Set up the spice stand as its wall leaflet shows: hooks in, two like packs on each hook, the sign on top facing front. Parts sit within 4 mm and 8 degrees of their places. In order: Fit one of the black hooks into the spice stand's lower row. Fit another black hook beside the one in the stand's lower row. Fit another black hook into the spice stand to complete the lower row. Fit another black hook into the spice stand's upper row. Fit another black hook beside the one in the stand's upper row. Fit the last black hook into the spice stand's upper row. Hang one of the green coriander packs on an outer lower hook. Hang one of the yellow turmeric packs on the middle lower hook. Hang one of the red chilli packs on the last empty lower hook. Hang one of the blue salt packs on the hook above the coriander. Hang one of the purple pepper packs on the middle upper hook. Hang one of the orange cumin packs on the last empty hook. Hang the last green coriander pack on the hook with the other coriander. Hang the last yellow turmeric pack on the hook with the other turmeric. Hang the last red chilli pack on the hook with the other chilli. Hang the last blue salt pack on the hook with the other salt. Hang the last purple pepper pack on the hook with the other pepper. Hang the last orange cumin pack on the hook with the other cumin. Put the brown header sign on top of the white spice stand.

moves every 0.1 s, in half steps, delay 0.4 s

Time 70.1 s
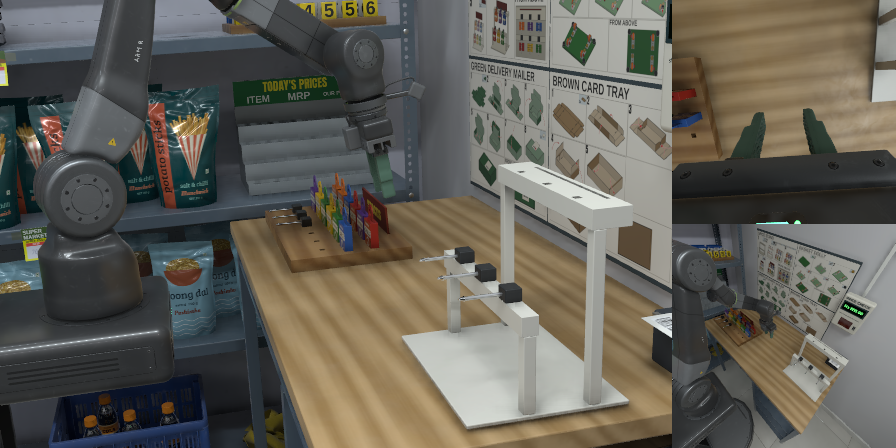C515 R519580589517598503520499402042e440463568

R460518600
R459520598
R459520598
R459522598
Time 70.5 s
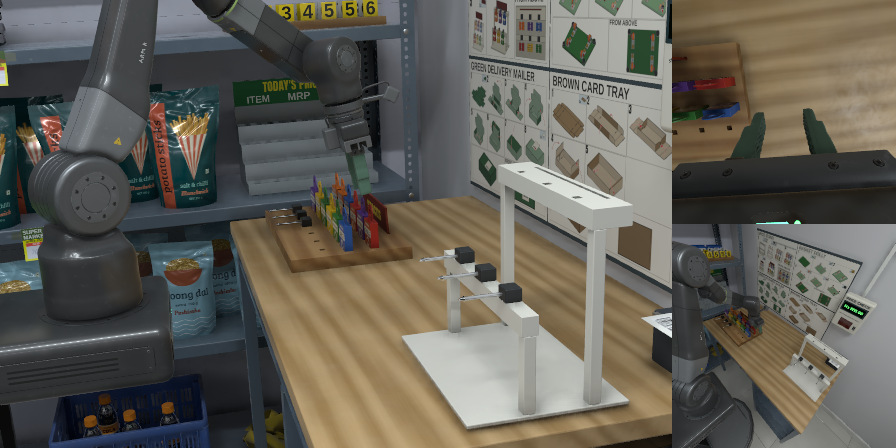C515 R510583611517598503520499402042e438464577

R461524597
R461524597
R460526595
R460528595
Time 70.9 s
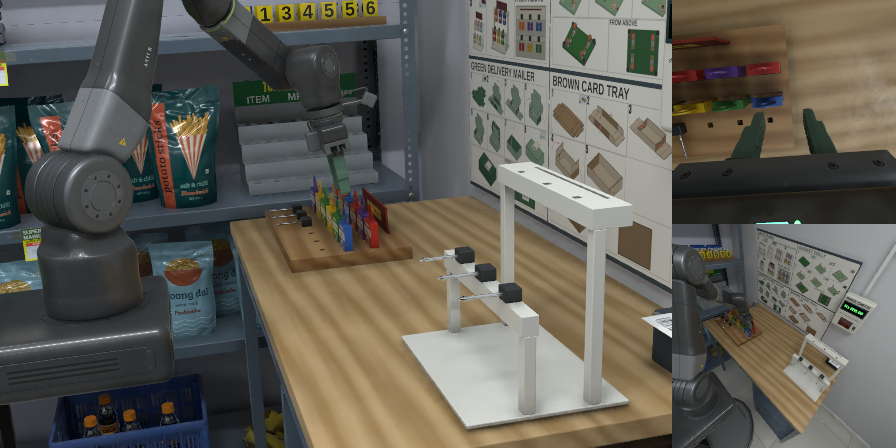C515 R501588634517598503520499402042e437468588

R462532595
R461536593
R461540588
R465544582
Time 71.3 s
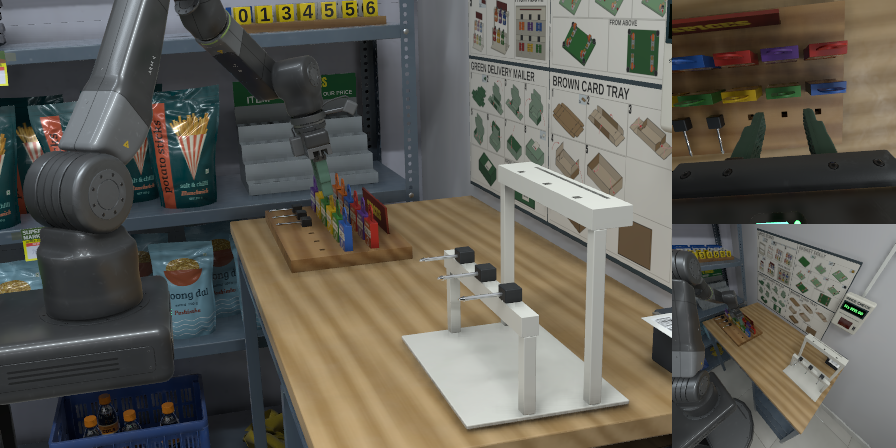C515 R493594655517598503520499402042e436474602

R477544559
R486536533
R494518511
R496504502
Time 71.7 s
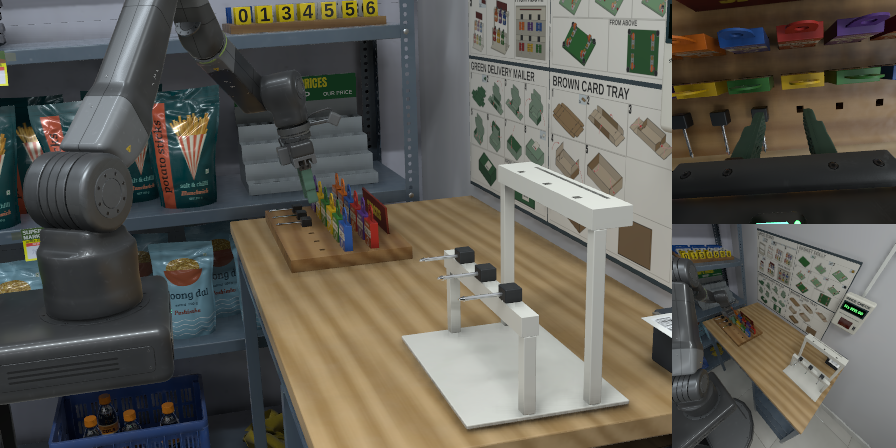C515 R485603676517598503520499402042e433483616

hold
R499498498
hold
hold
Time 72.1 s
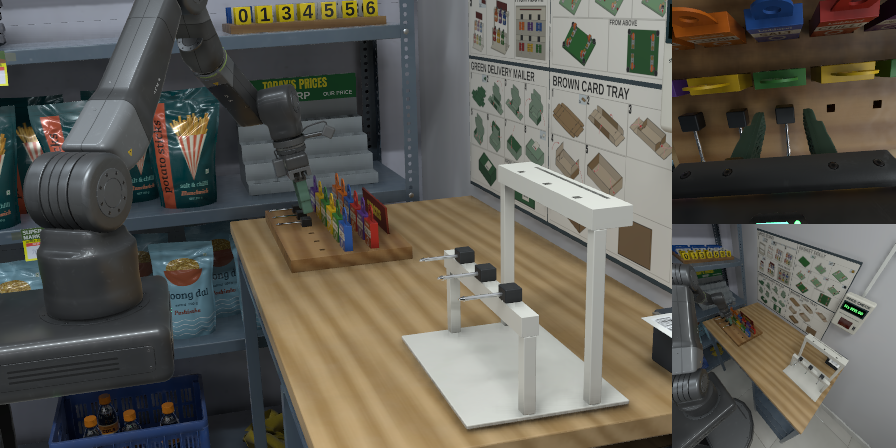C515 R482609683517598503520500402042e433490624

R500498496
hold
R500498496
hold
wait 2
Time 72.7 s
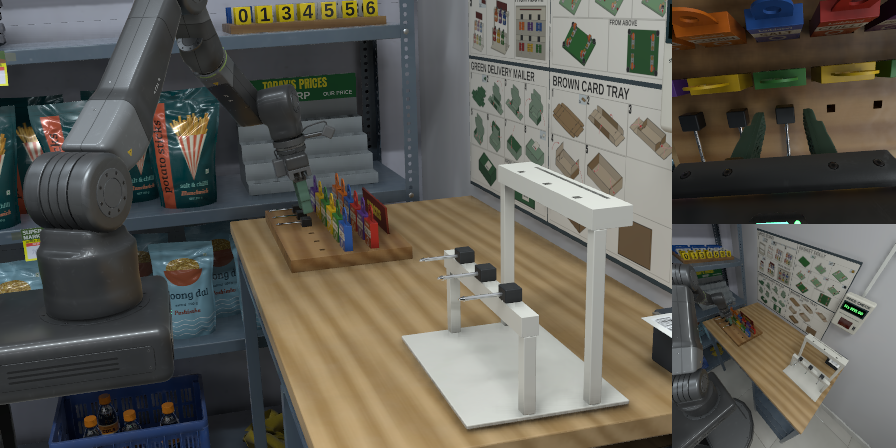C515 R482609683517598503520500402042e433490624

R497514497500498500500
R497530497
R497534499500498500500
R499528498
R498514496
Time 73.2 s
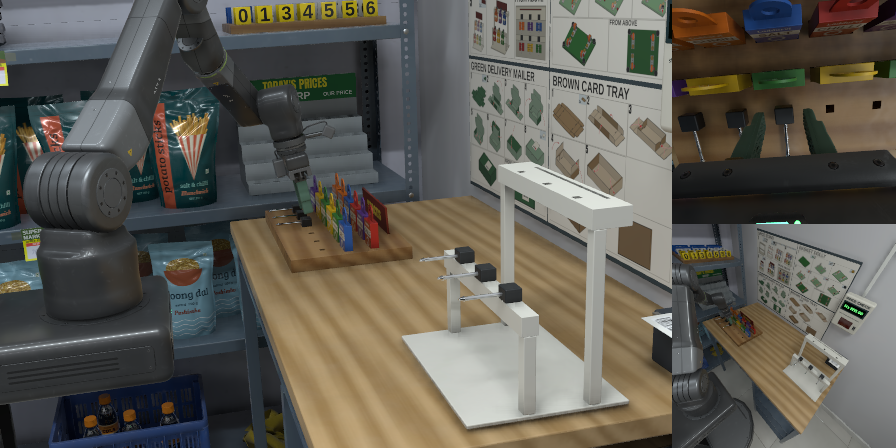C515 R482609683517598504520500402042e433490623

R499504498
hold
R499498498502500499460
R499498498502500499460
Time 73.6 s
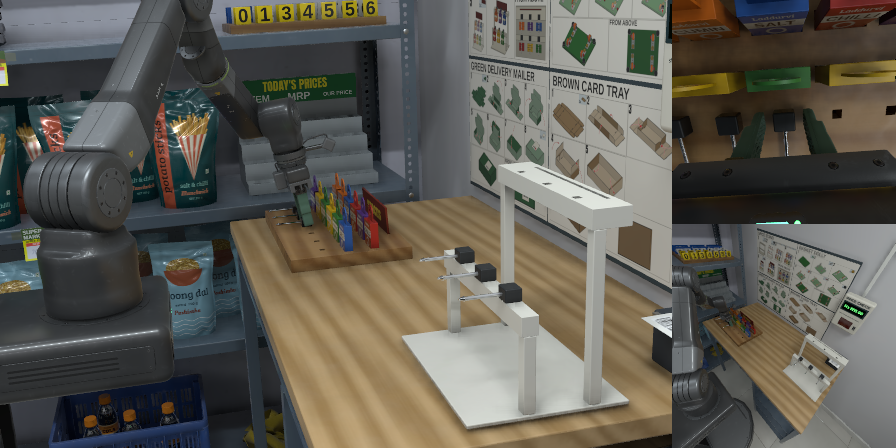C515 R482616683517598503521500402042e434494626

R499498498500500500460
R499498498
R498498496500500500476
hold
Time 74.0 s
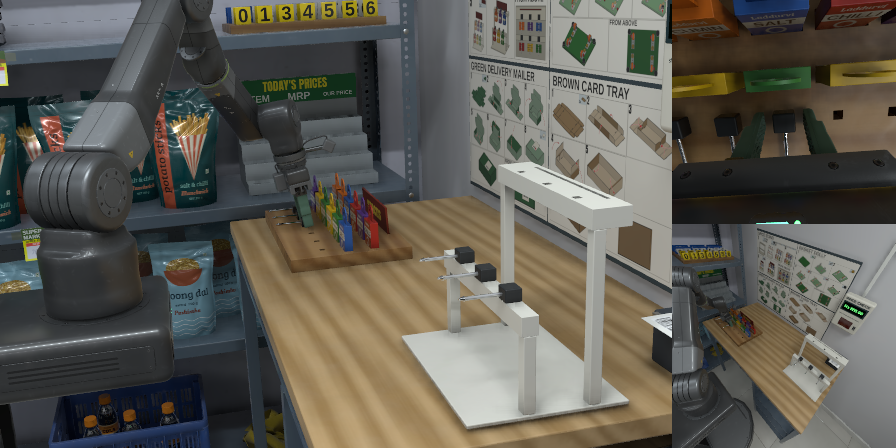C515 R482617683517598504521500402042e434494627

R499498498
hold
hold
hold
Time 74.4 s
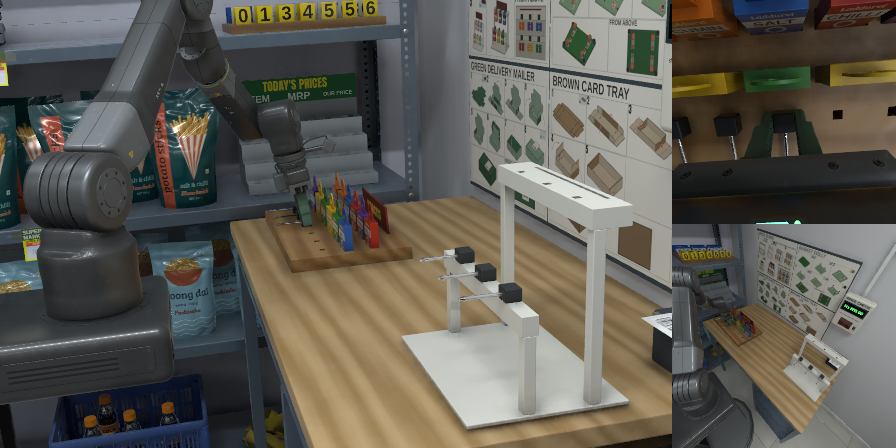C515 R482617683517598504521500402023e434494626

hold
R499478498
R499458498
R499452494
R503454488
R514448467
R525440444
R534440425
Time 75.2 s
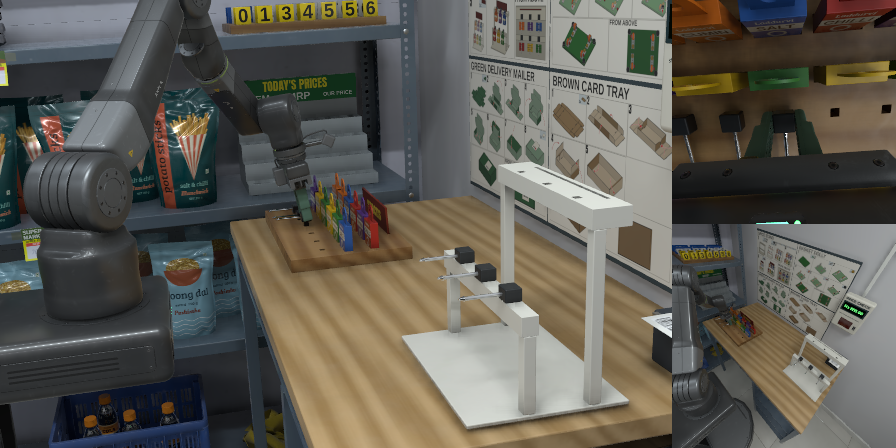C515 R482612683517598504521500402023e433492625

R538444414
R541448408
R542452406
R542456406
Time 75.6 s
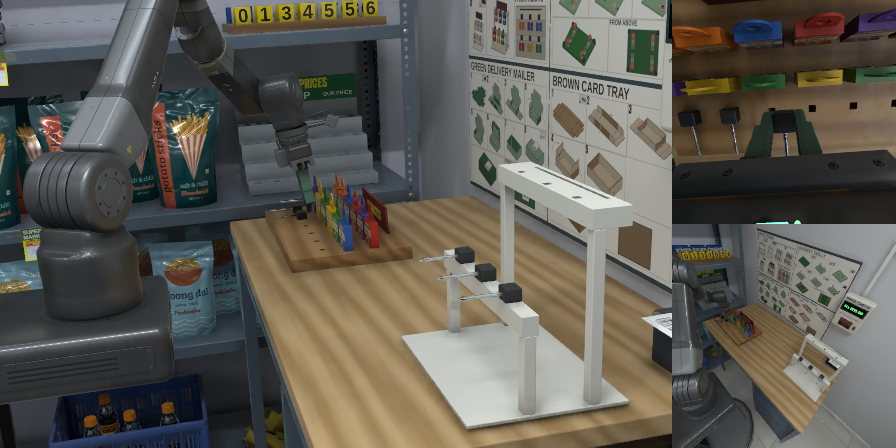C515 R485601676517598504521500402023e433484616

R542460406
R542460406
R542462404
R543462403
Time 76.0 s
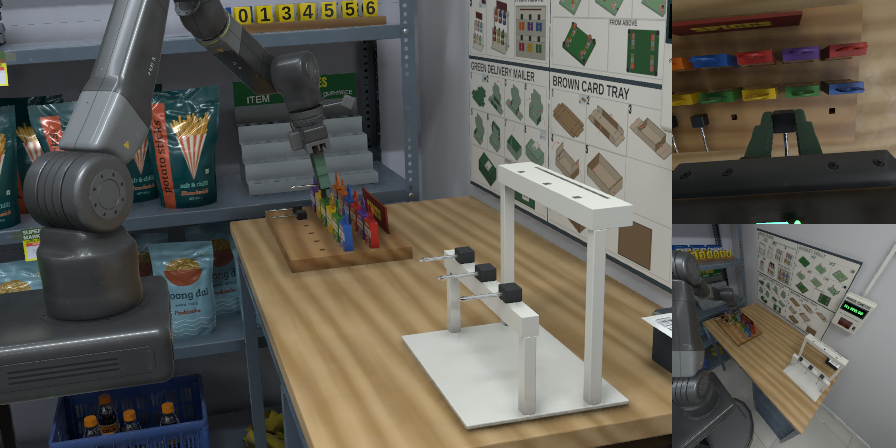C515 R494590657517598504521501402023e435474602

R543464403
R543466403
R543466403
R543466401
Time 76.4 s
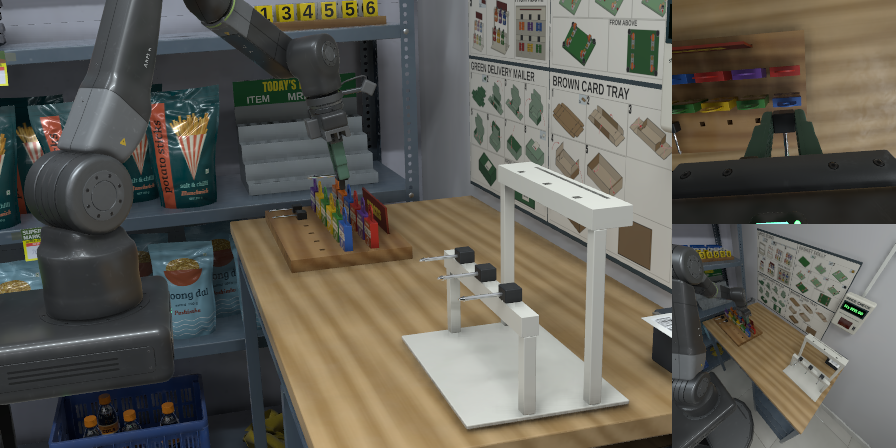C515 R504581636517598505521501402023e436468588

R544468400
R545470402498502501500
R543470403
R543470403499502498500
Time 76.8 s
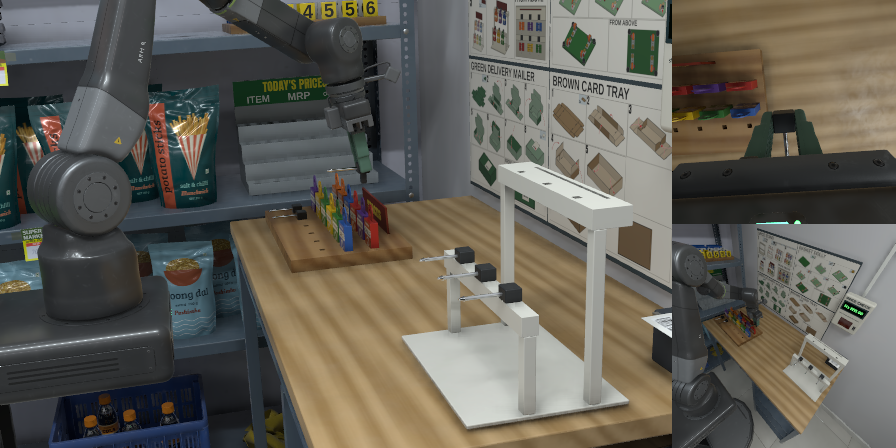C515 R514574615517598504521501402023e437464577

R545470402
R545470402
R543472403
R543474403
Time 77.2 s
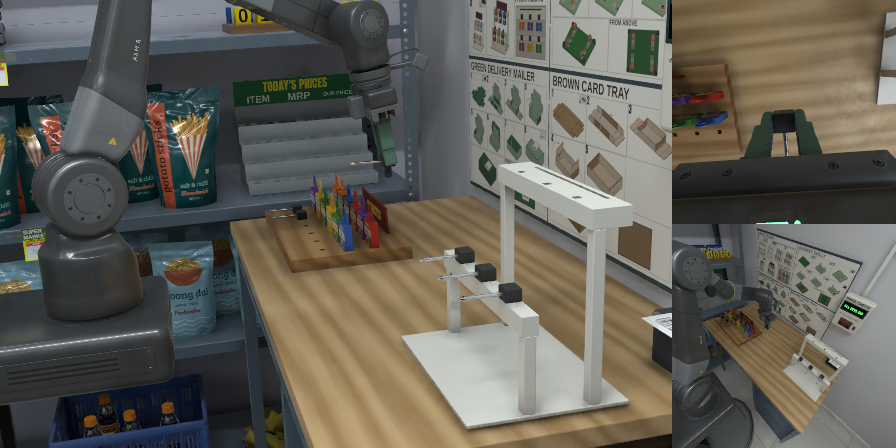C515 R524567594516599504521501402023e438462568

R545474402
R544474400
R543474401
R543476401
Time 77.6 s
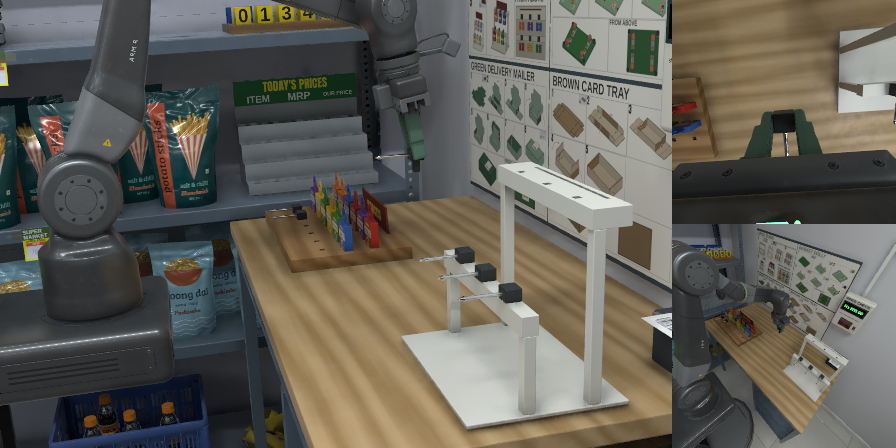C515 R534561572517598504520501402023e441462561

R545478402
R545480402
R543480403
R543480401
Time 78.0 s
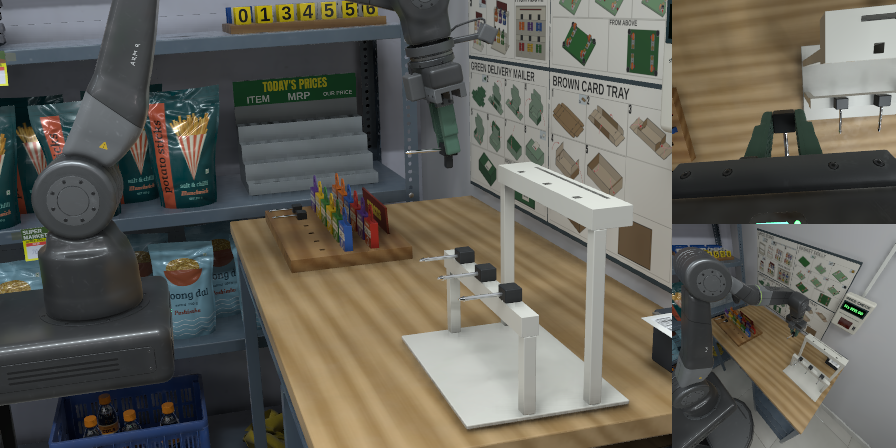C515 R544556550517598504520501402023e448464554

R544482400
R545486402
R545488402
R543494403
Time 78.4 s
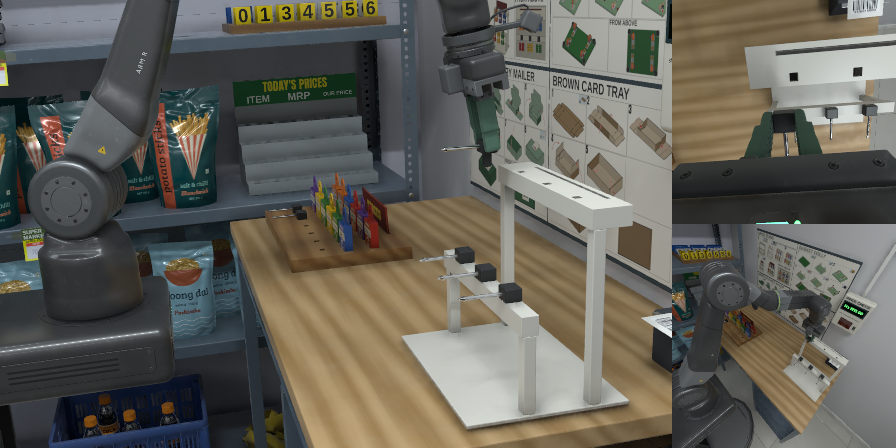C515 R554552529517598504520501402023e457469547

R541502408
R532512430
R519518456
R506510480
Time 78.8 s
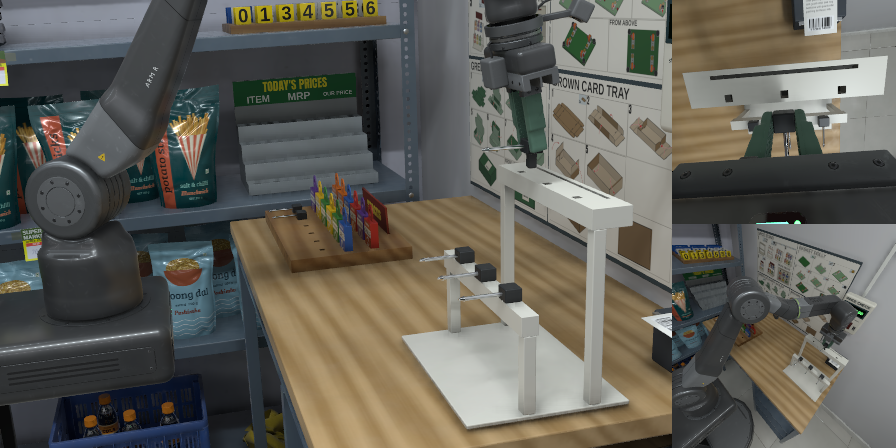C515 R565548507517598504520500402023e469477537

R498502496
hold
hold
hold
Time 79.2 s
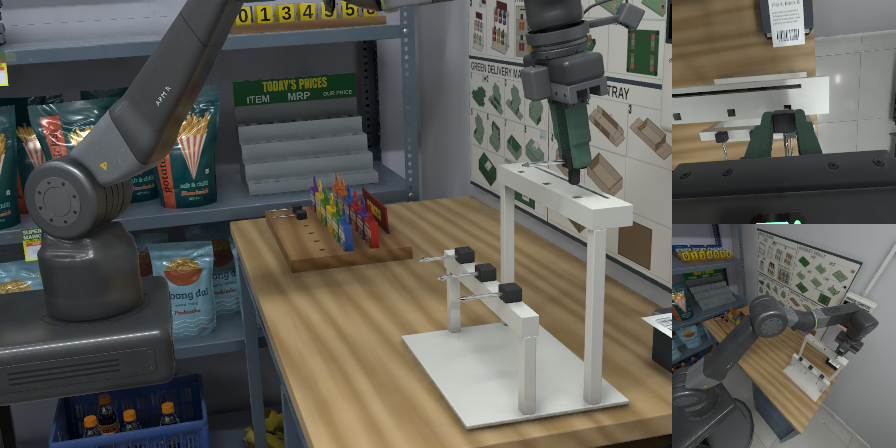C515 R572551491517598504520500402023e478487529

hold
hold
R497498503
R496498506
hold
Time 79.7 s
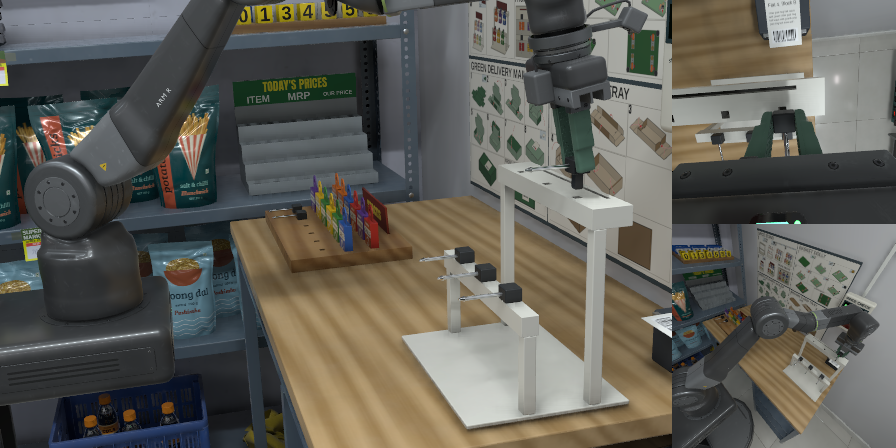C515 R572552490517598504520500402023e478487528

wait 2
R499506503
R499514503
R499520503
R496522502
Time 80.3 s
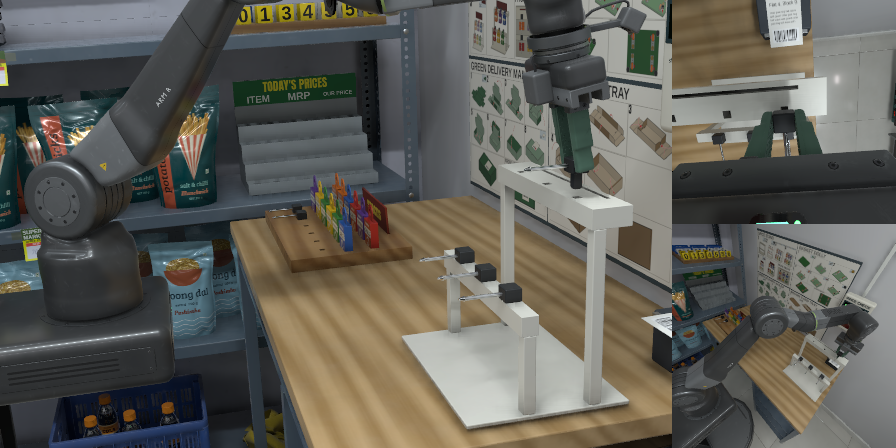C515 R572552491517598504520500402023e478487529

R496524502
R498524501
R496514502
hold
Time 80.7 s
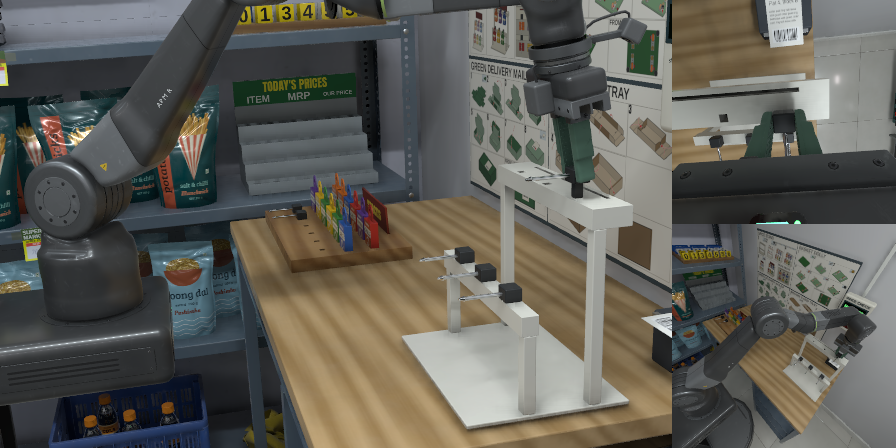C515 R572555491517598504520500402023e479488528

R496500502
hold
R496500502500500500519
hold
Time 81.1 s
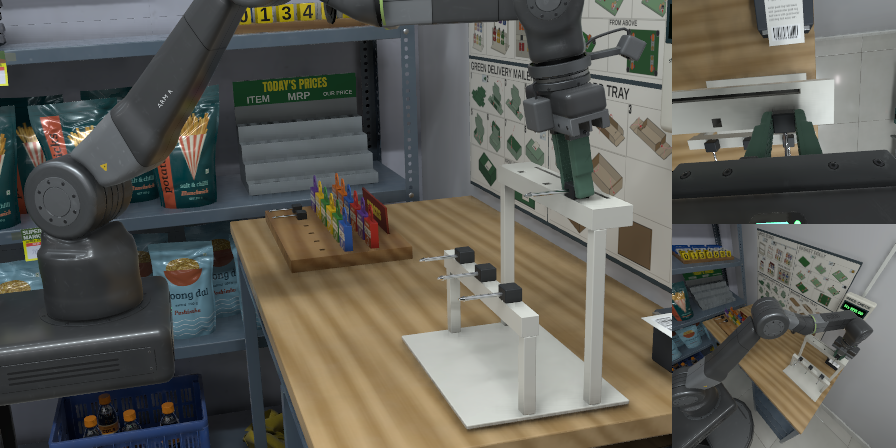C515 R572559491518598504520500402023e479488528

hold
hold
hold
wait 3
R499480503
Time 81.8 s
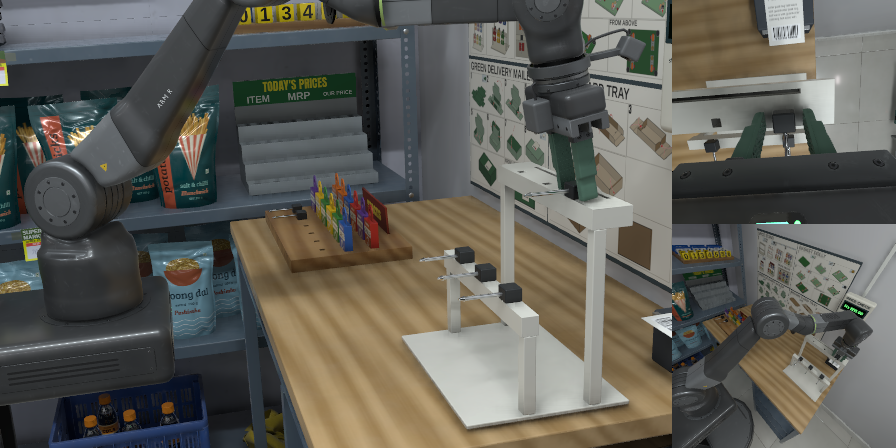C515 R572560491518598504520500402042e479488528

R497462503
R492458512
R486464526
R476470553
R464478578
R456486595
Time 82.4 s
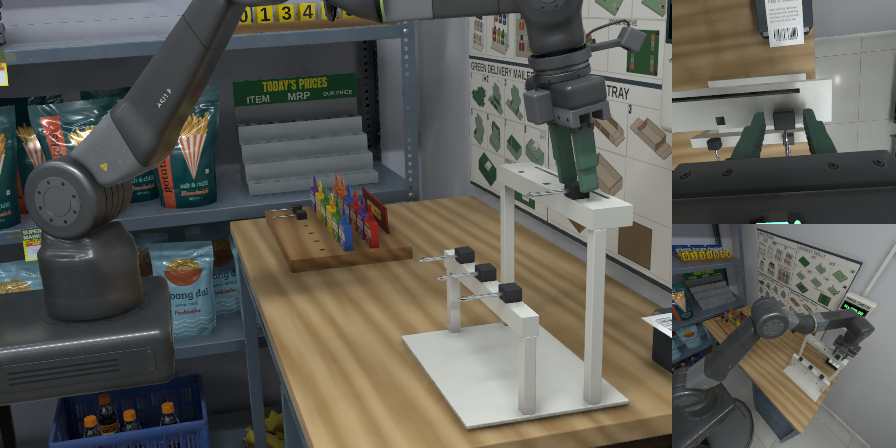C515 R572556491518598504520500402042e479487528

R451496600
R450504602
R452506601
R452508601
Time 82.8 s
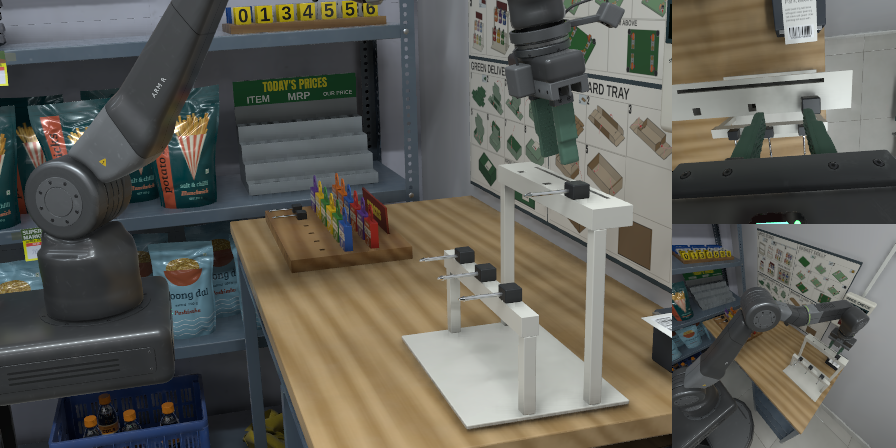C515 R568550501518598504520500402042e472480534

R452510601
R453512603
R452514601
R452516601
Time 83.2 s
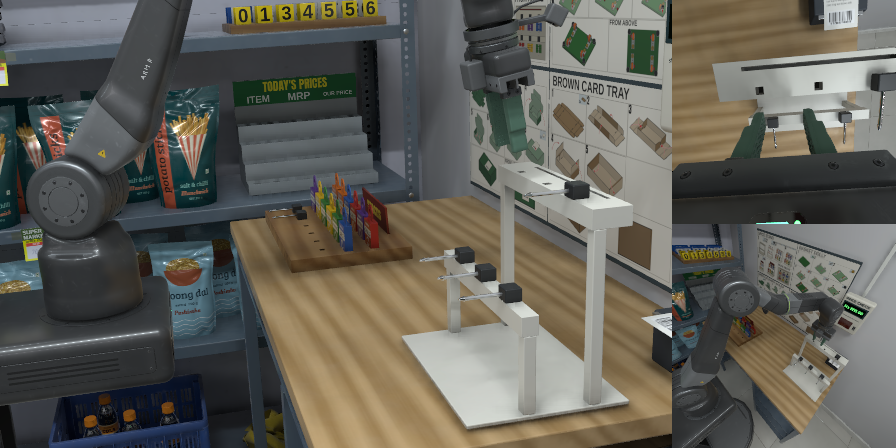C515 R558550523518598503520500402042e460471545

R453518599
R453518599
R453518599
R453520599
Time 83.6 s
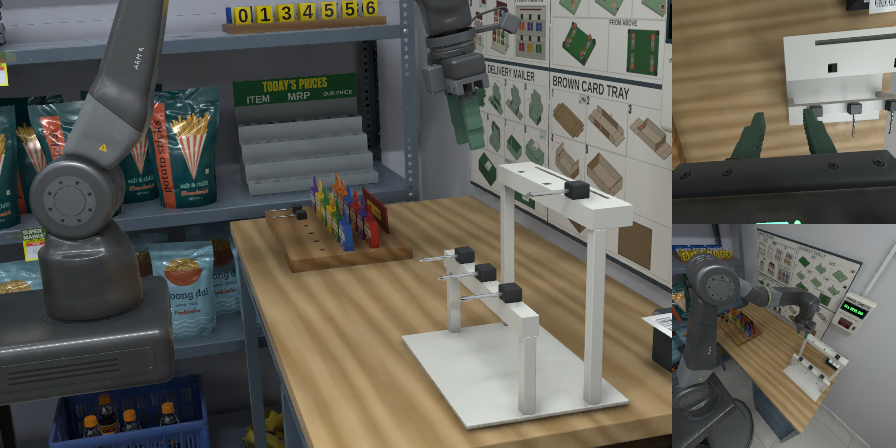C515 R548553546518598503520500402042e450465553

R453520599
R453522599
R453522599
R455524598
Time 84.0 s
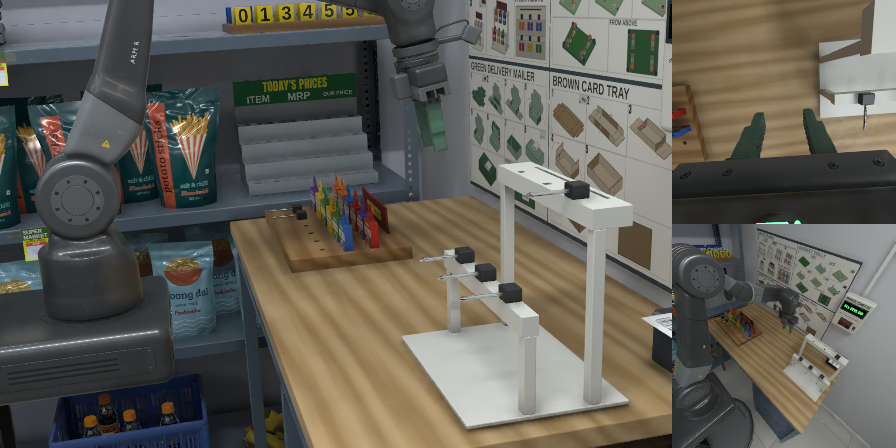C515 R538558568518598503520500402042e443463560

R453524599
R455524598
R454526596
R454528596
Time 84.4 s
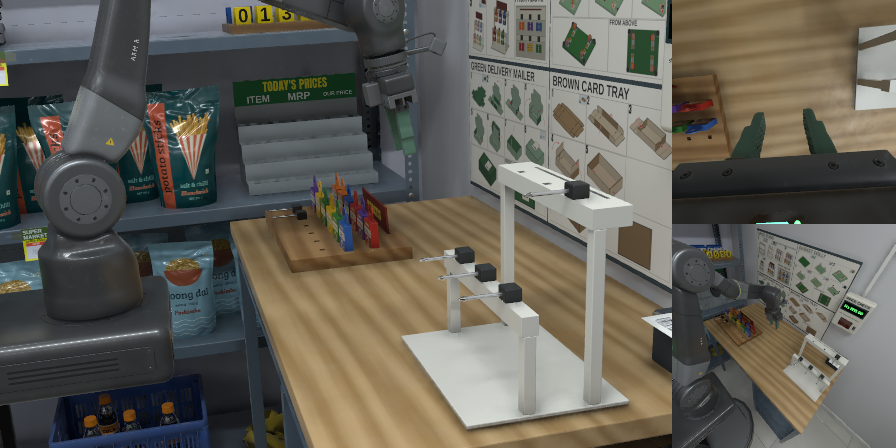C515 R528563590518598503520500402042e438462566

R454526596
R454528596
R456528595
R456530595
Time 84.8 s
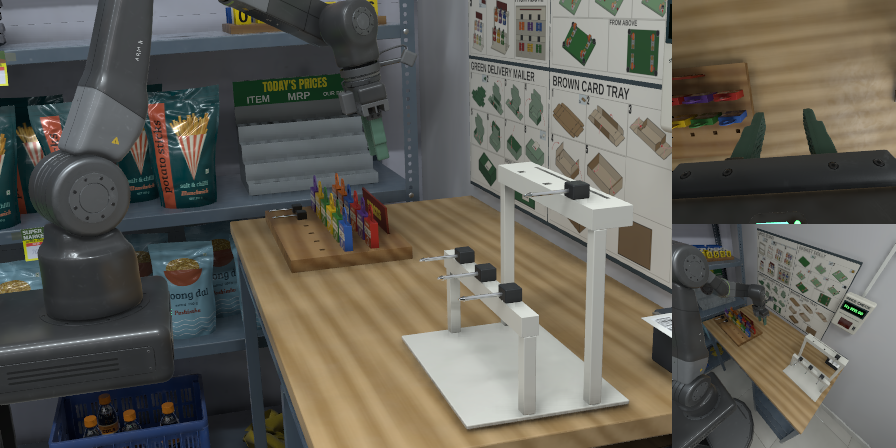C515 R518569612518598503520499402042e437463575

R456530595
R456532595
R455534593
R455534593
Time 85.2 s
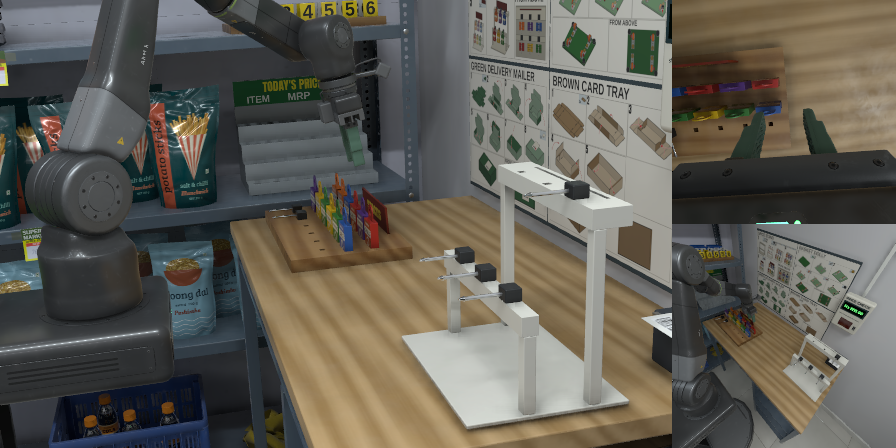C515 R508575633518598503520499402042e436466585

R457534593
R456538591
R458540590
R458542590
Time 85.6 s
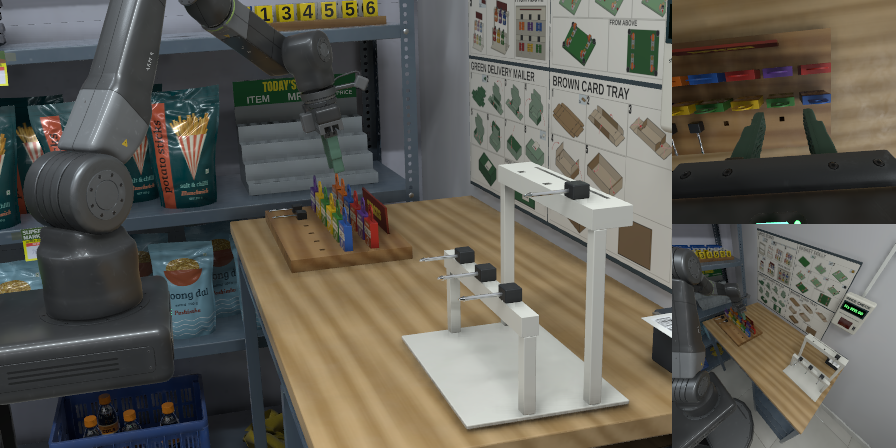C515 R499583655518598503520500402042e435472598

R459546587
R461554582
R464558576
R474554554
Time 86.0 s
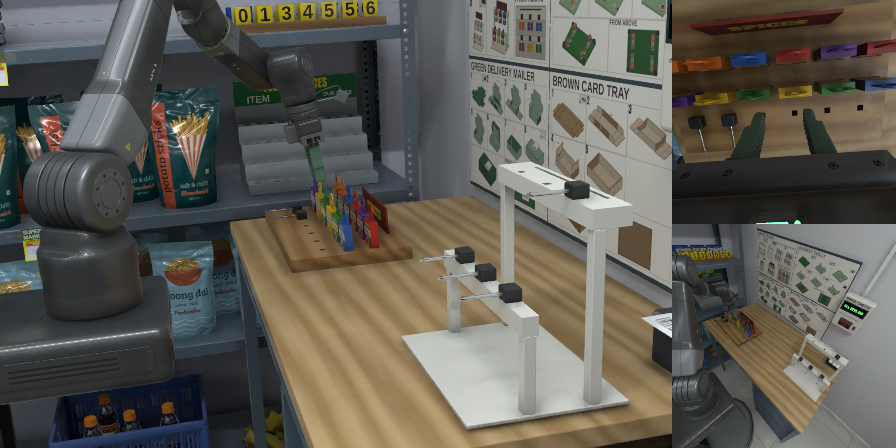C515 R489591675518598503520500402042e433481613

R485542529
R493522510
hold
hold
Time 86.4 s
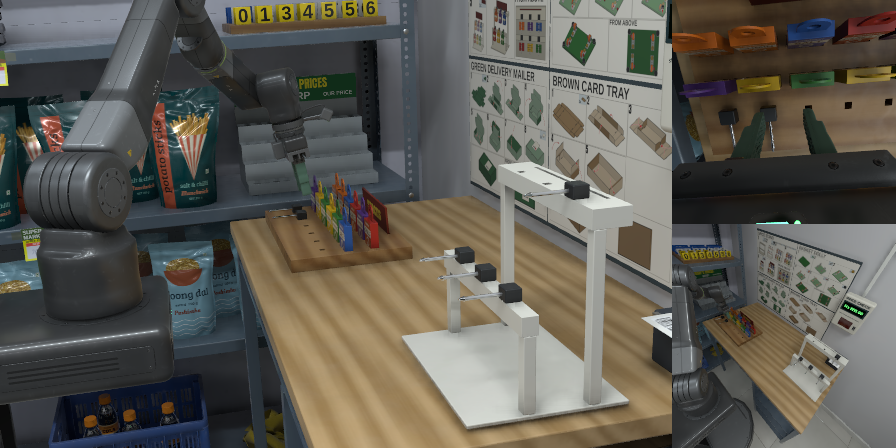C515 R481603694518598503520499402042e431493627

hold
hold
hold
R502498495
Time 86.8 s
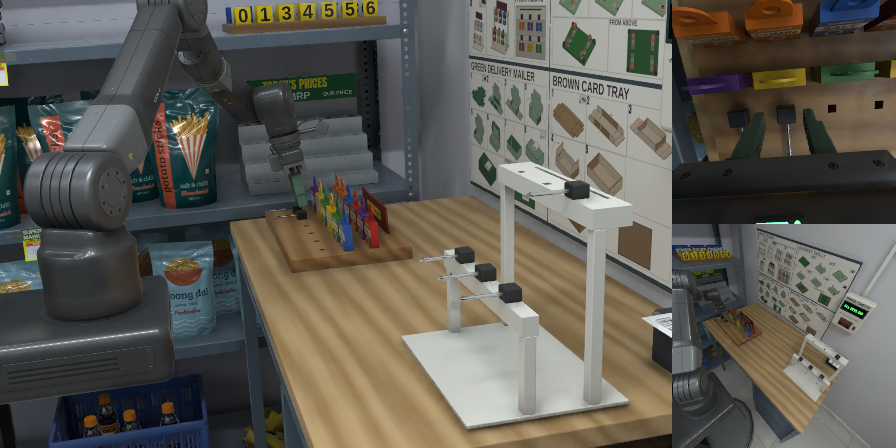C515 R479609698518598503520500402042e431498631

hold
hold
hold
R497514497500498500500
R494528496500496500500
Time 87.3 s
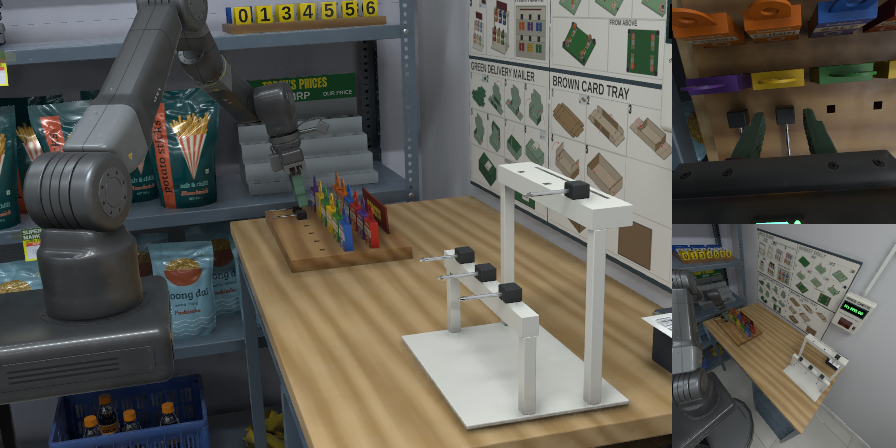C515 R479609698518598504520500402042e431498631

R497534497
R498528496
R499516498
hold
hold
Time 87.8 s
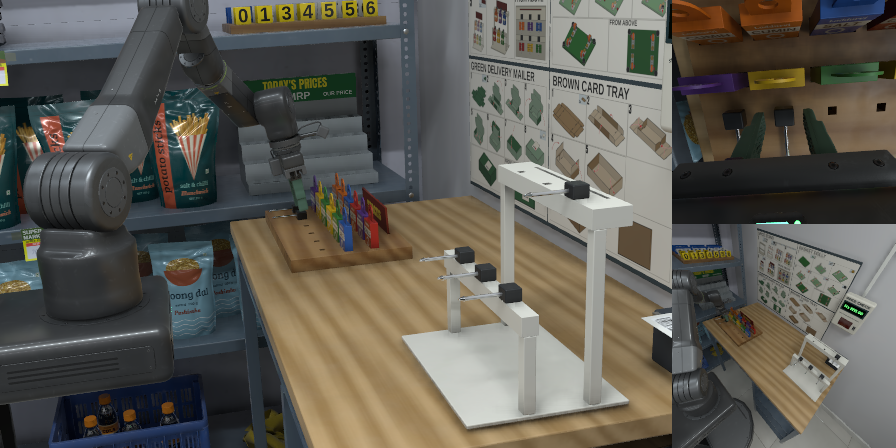C515 R479612698517598504521500402042e431499632

R498498496501500502460
R498498496501500502460
R499498498500500500460
R499498498
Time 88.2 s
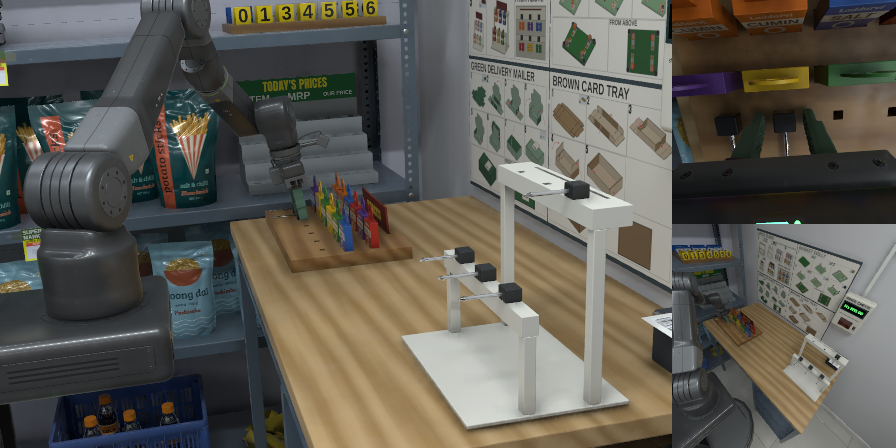C515 R479617698517598504522500402042e432501633

R499498498500500500476
hold
hold
hold
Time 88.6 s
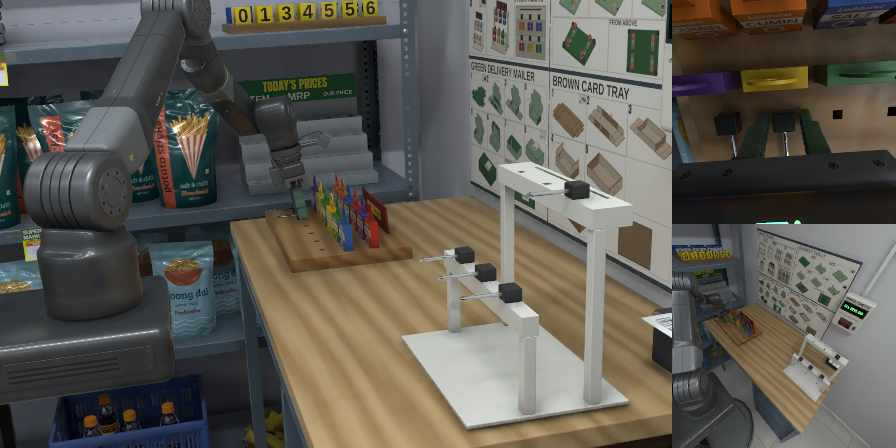C515 R479616698517599504522500402024e432501633

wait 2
R499478498
R498460496
R499454494
R503456488
R513448470
R525440449
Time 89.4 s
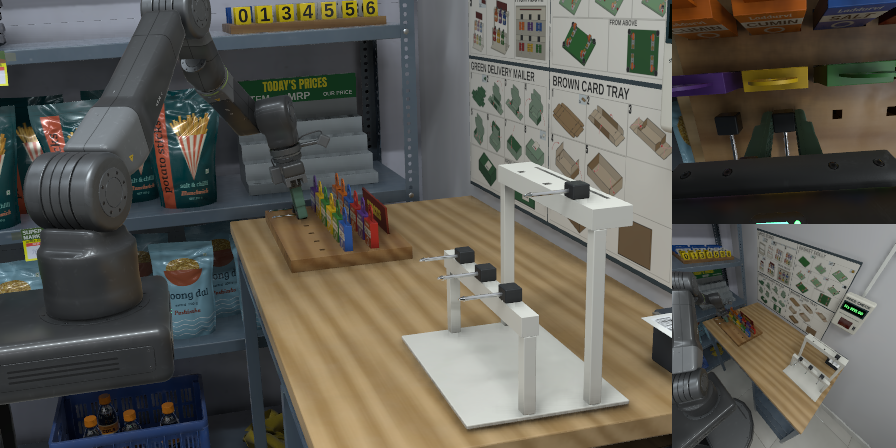C515 R479615698517599504522500402023e432500633

R534438429
R537442417
R539448412
R541452408
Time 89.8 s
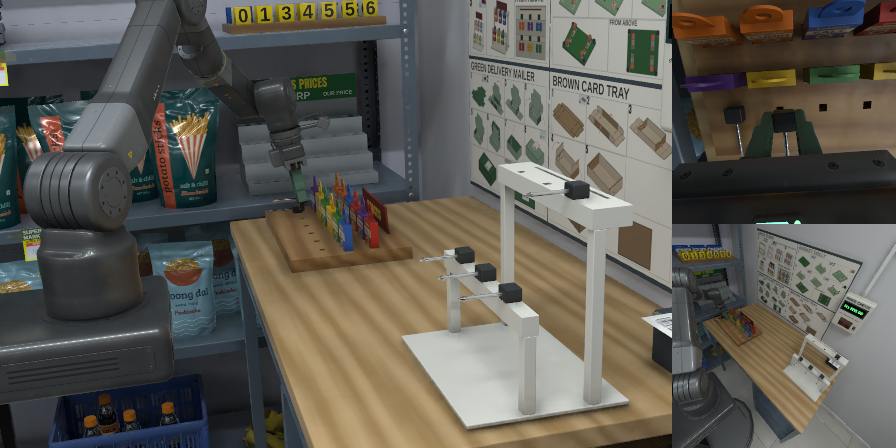C515 R480605695517599504522500402023e431494627

R543456407
R542458406
R541460406
R542462406
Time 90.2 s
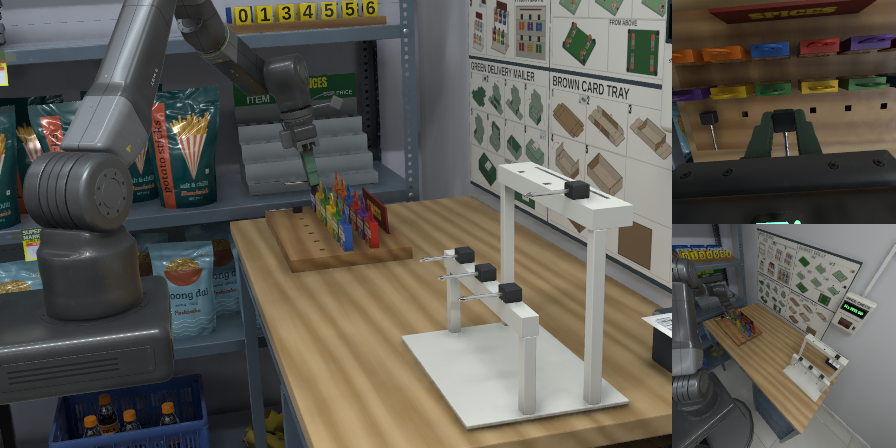C515 R488593678517599505522501402023e433482614

R542462406
R542464406497502499500
R544464405
R544466405
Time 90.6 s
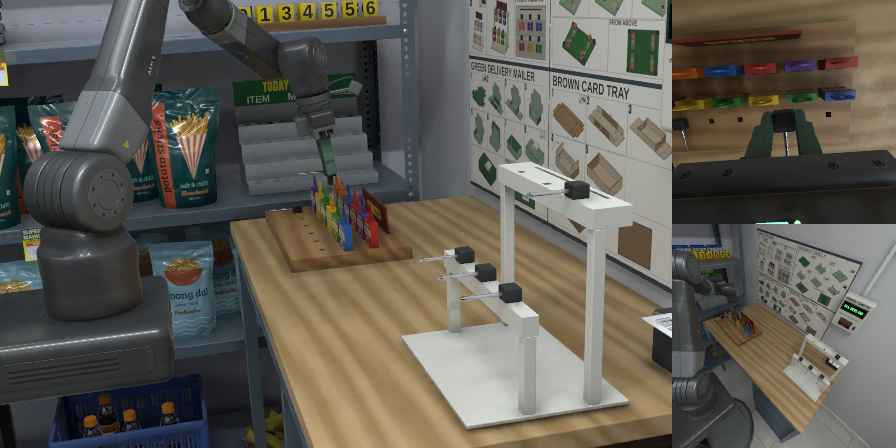C515 R498584658517599505522501402023e435473600

R543466403
R543468403
R543468403
R543468403500502500500
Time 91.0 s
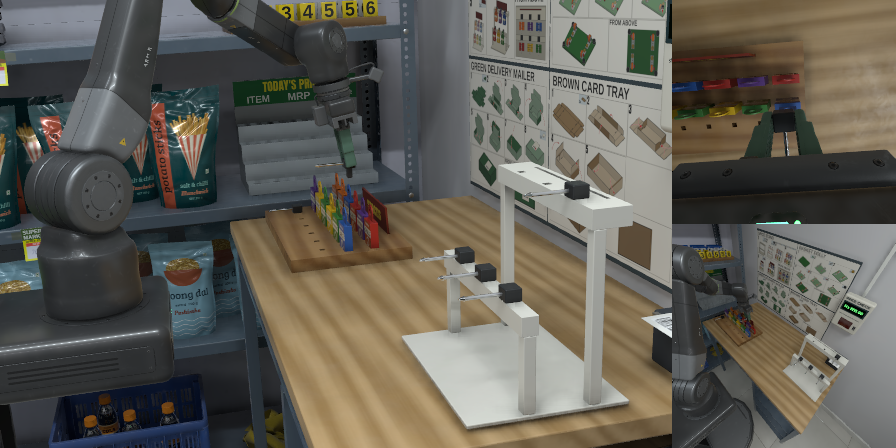C515 R508576637517598504521500402023e437468588

R542468404
R544470405
R544472405
R543472403
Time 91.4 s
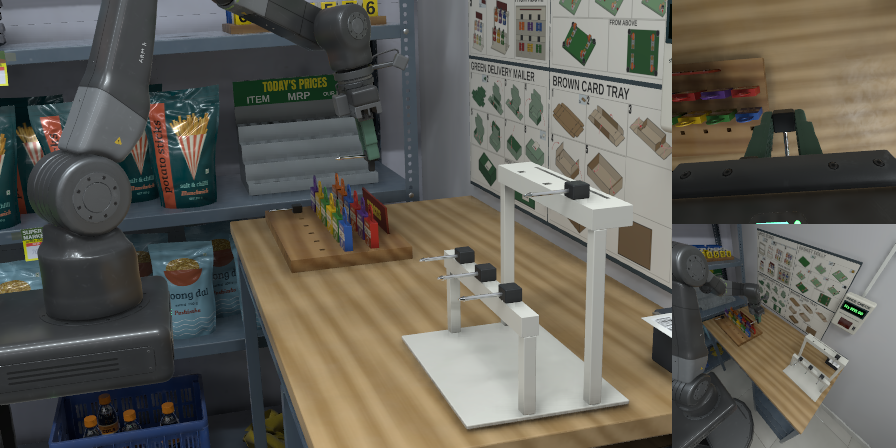C515 R518569616517599504521500402023e438464577

R543472403
R543474403
R543476403
R543476403
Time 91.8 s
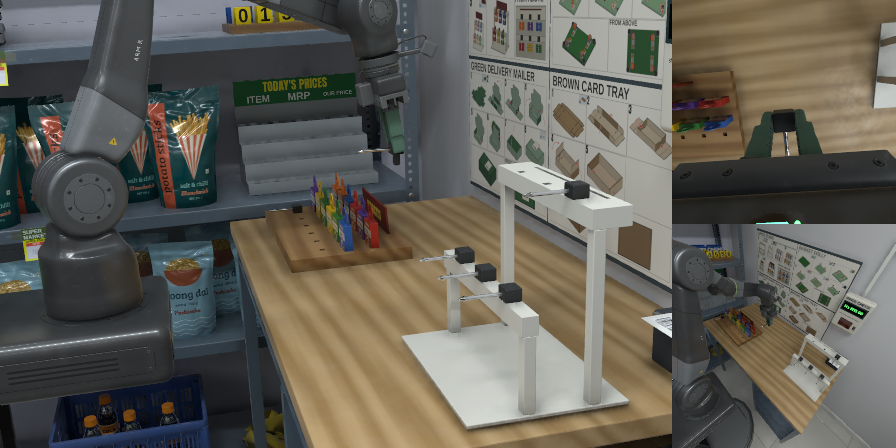C515 R527563595516599504520500402023e439463568

R543476403
R543476403499502498500
R544478405
R543478403
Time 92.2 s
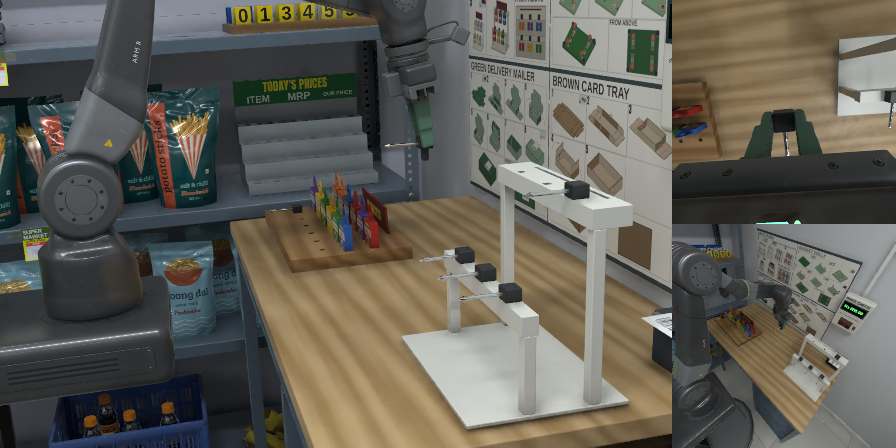C515 R538557574517599504520500402023e443463562

R543482403
R543482403
R543484403
R543488403
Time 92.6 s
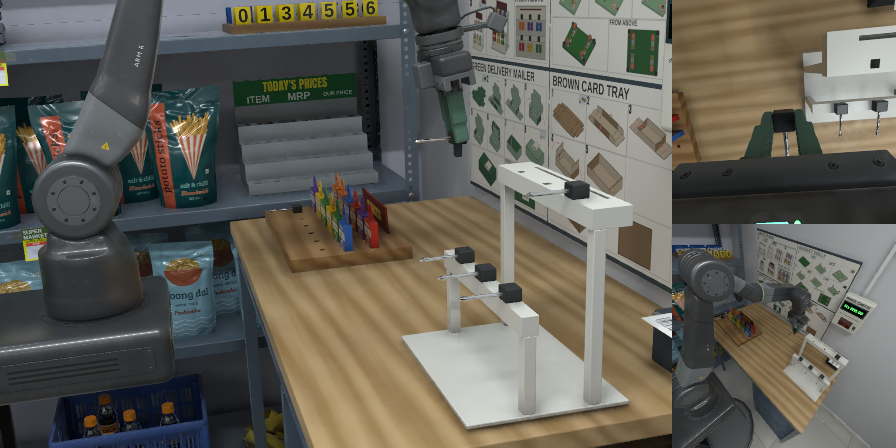C515 R548552553517598504520500402023e450465555

R544496405
R542502410
R530512431
R517518457
